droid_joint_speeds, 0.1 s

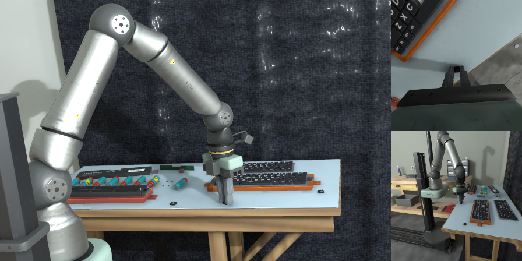R joints 34 30 -9 112 7 39 -9, 398 -311 15, 0 0 -100, -61 -79 0, 14. Torso joints 453. Camera -1032 -644 548, 94 26 -23, 24 -96 -10

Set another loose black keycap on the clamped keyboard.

[-0.01, -0.04, -0.01, -0.01, -0.01, 0.04, 0.01, 0.90, 0.000]
